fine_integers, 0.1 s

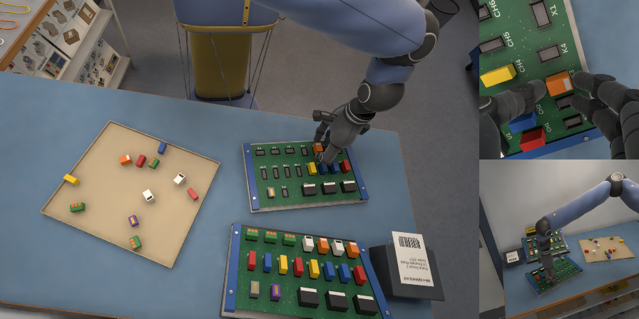R 682 219 55, -9 -1 -100, -92 37 8, 29, tips 0 -27 177, 15 25 178, -15 25 178. Camera 986 -111 657, -42 13 -90, 12 99 9
68238,21872,5474,17138,-25387,-612,2913,0,-2685,17696,1517,2500,17792,-1517,2455,17788

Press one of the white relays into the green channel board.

68274,21917,5865,17139,-25385,-609,2968,0,-2678,17702,1517,2504,17763,-1517,2496,17799
